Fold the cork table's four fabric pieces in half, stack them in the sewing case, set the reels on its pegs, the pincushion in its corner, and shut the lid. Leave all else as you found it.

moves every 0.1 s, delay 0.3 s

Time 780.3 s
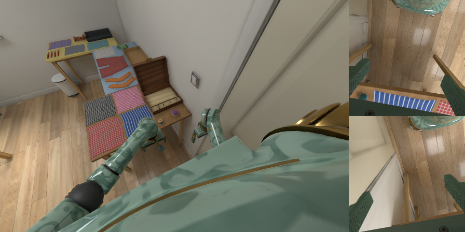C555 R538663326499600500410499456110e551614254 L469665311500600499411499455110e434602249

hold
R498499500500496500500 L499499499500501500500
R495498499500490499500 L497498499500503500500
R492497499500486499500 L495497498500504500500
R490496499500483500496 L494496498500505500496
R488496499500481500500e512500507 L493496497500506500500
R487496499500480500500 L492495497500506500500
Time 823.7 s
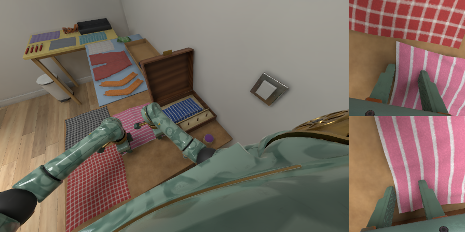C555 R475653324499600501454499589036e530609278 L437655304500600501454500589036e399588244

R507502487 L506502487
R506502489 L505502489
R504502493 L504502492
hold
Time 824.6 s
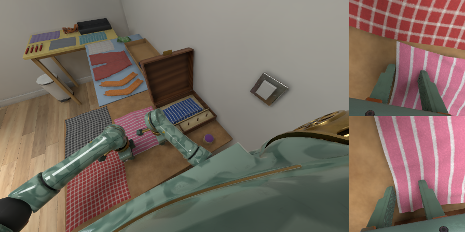C555 R479653316499600501453499589036e535612271 L441655296500600500454500589036e398590240

R497484505 L497484506
R496483509 L496482508
R495481512 L495481511
R493480515 L493480516
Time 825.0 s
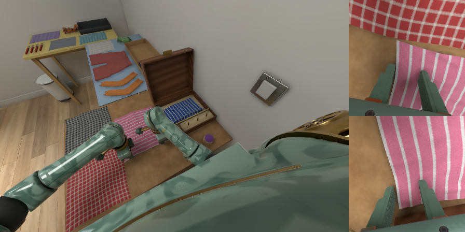C555 R478649317500600501453499589037e535611275 L441650297500600500454500589037e396587241

R491481518 L492481518
R490484520 L491484520
R491489521 L490489520
R491494519 L490494520
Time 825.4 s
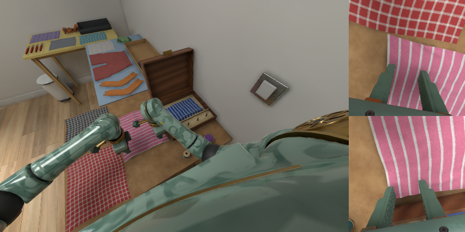C555 R476642322500600500453499589037e534609283 L439643302500600500453500589037e395583245

R490498518 L491498519
R490500519 L491499519
R490500519500500500500 L491500519
R491500520 L490500519
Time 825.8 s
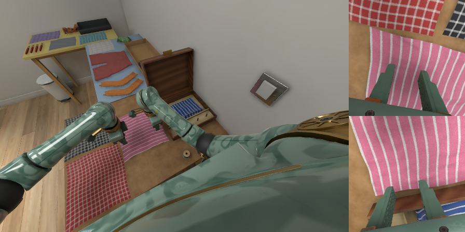C555 R471637332500600500453500588037e527603291 L434638312500600500453500589037e397579251

R491499519 L491499519
R494499511 L494499512
hold
hold
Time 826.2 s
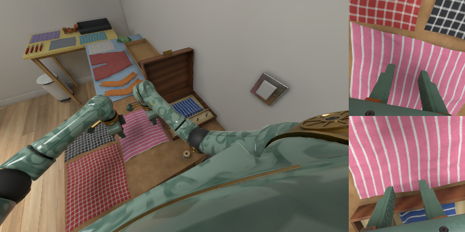C555 R468637339500600499454501589037e521600294 L430638319500600500454501589037e399578254

hold
R501504500 L500504500
R500508500 L500508500
R500510500 L500511500
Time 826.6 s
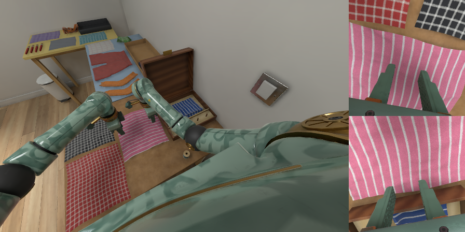C555 R466637342500600500454500589037e519598295 L429638323500600500453500589037e400577256

R499512500 L500513500
R499514499 L500515500
R500515499 L500516500
R500516499 L500516500
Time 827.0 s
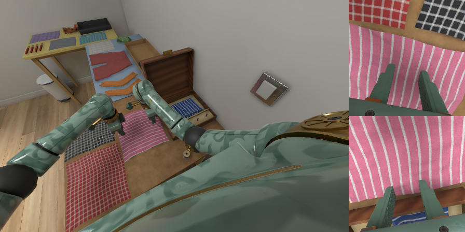C555 R466640342500600500454500589037e518598294 L428641323500600500453500588037e401579256

R499516499 L500516500
R499515500 L500515500
R500513500 L500514500
R500510499 L500511500
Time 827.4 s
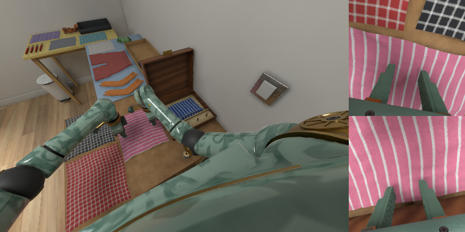C555 R466647342500600500454500589037e517599291 L428648323500600500454500589037e404581256

R500508499 L500508500
R500505500 L500504500
R500502500500500500497
L500502500500500500497
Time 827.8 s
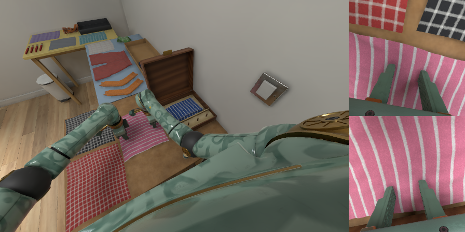C555 R465652342500600500454500589037e516599289 L428654323500600500454500589037e406583256

R500502500500500500496 L500501500500500500492
hold
hold
R501502499500500500493 L500501500500500500496
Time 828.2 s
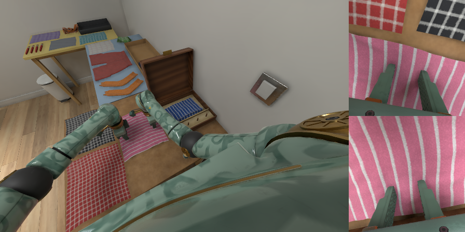C555 R465653343500600500454500589034e515599290 L428655323500600500454500589035e407584256

hold
hold
R501502500500500500496 L500501500500500500493
hold
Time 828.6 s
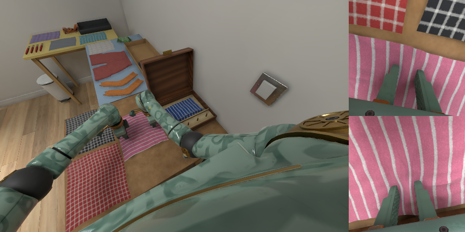C555 R465653342499600500454499589023e515599289 L428655323500600500454500589025e407584256

hold
R501502500500500499493 L500501500500500500495
hold
hold
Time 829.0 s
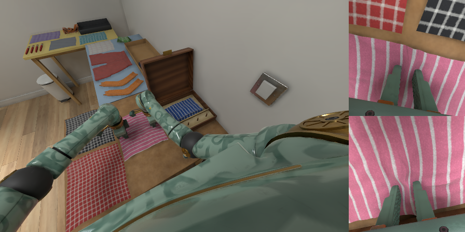C555 R465653342499600500454499589020e515599289 L428655323500600500454500589019e407584256

hold
R501502500500500500496 L500502499500500500496
hold
hold
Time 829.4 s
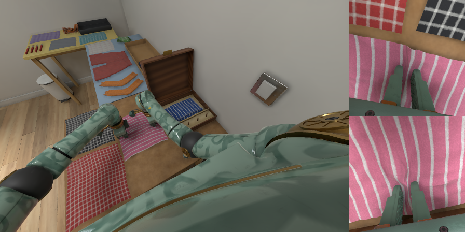C555 R465653342500600501454500589013e515599289 L428655323500600500454500589014e407584256

hold
R501502500499500500497 L500502499499500500496
R501502500499500500497
R501502500500500500503 L500501500500500500505
hold
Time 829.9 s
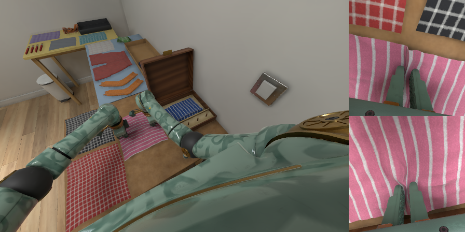C555 R465653342500600501454499589010e515599289 L428655323500600500454499589010e407584256

R501502500500500499495 L500501499500500500495
hold
hold
hold
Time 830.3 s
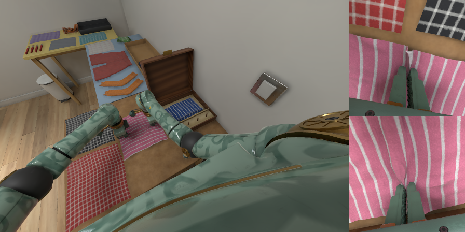C555 R465653342499600500454500589003e515599290 L428655323500600500454500589003e407584256

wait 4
R501496500 L500495499
R501490500501500500500 L500489499
R501485500 L500485500501500500500
R501484499501500501500 L500484499501500501500
R501484499501500501500 L500483499501500501500
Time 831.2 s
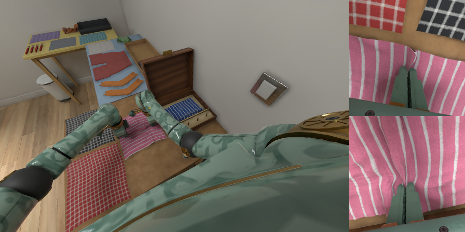C555 R465653342500600500454500589002e515599289 L428654323500600500454500589002e406583256

R501484500502500501500 L500483499502500501500
R500483500 L499483499502500501500
R501482499502500500500 L500482499502500501500
R501481500503501501500 L500481499503500502500
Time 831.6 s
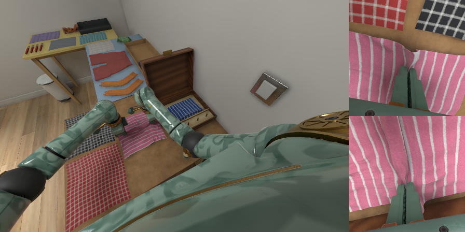C555 R465646342498600502454498589002e517600290 L428647323499600502454498589002e403582255

R501481499504500502500 L500481499503500502500
R501479499504500502500 L501480498504499502500
R502478499505500502500 L501478498505499503500
R502477500505499502500 L501477498505500504500
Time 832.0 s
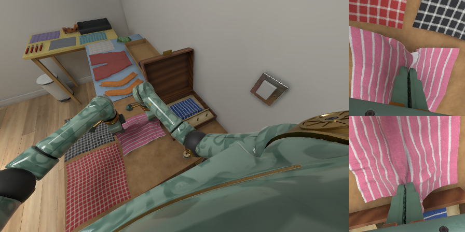C555 R465638342497600506454494589002e519600290 L428640323497600506454493589002e400579254

R502478499506499503500e510501507 L501477497505499503500
R502478500506499503500 L502479497505499503500
R502479500506499503500 L502479497505499503500
R502480499505499503500 L502480497505499503500
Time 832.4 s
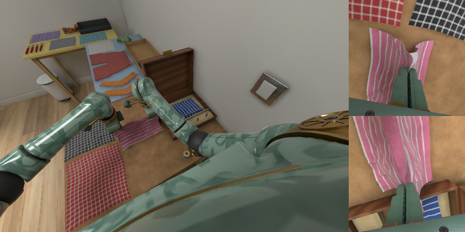C555 R466627341492599514454484587002e523601292 L429629322493599514454484587002e395576252

R503481499505499502500 L503481496505498503500
R504482500506498502500 L504482496505498504500
R505482500506498503500 L505483495505498504500
R505483499505498503500 L506483494506497503500
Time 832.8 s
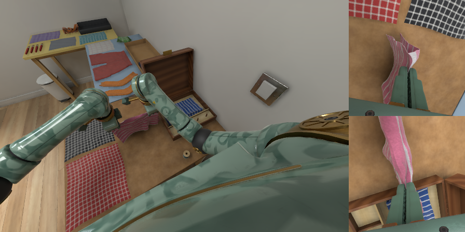C555 R466620341488597521453476585002e526602294 L430621321489597521454476585002e393573252

R505484499505497503500 L507483494506496503500
R506484500506496503500 L508484494505496504500
R506485500506497503500 L508486494504497504500
R505491500 L504491496503498502500
